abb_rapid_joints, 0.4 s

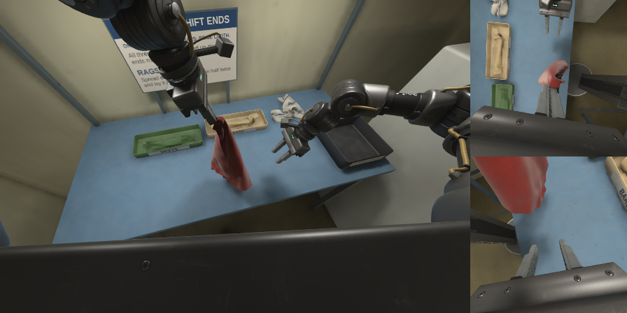R joints 84 48 -98 113 -55 9 59, 450 -188 148, -9 49 -86, 99 11 -4, 42. L joints 125 20 -94 122 -63 23 114, 412 40 395, 7 -28 -96, -100 -4 -6, 2. Torso joints 839. Base. Head -3 57. Camera 120 -3 671, 54 -3 -84, -5 -100 0
T_ROB_R: MoveAbsJ [84.5,47.9,-98.4,113.2,-55.4,9.4,59.3], vmax, fine, tool0;
T_ROB_R: g_MoveTo 42.0;
T_ROB_L: MoveAbsJ [124.7,20.1,-93.9,122.4,-62.6,22.9,113.7], vmax, fine, tool0;
T_ROB_L: g_MoveTo 1.6;
Set_torso [838.5];
Set_base [0.0,0.0,0.0];
Set_head [-2.9,57.4];

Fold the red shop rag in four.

T_ROB_R: MoveAbsJ [86.5,43.6,-99.5,114.0,-60.0,5.5,63.5], vmax, fine, tool0;
T_ROB_R: g_MoveTo 39.0;
T_ROB_L: MoveAbsJ [120.3,20.7,-98.7,117.3,-63.6,19.0,103.8], vmax, fine, tool0;
T_ROB_L: g_MoveTo 0.0;
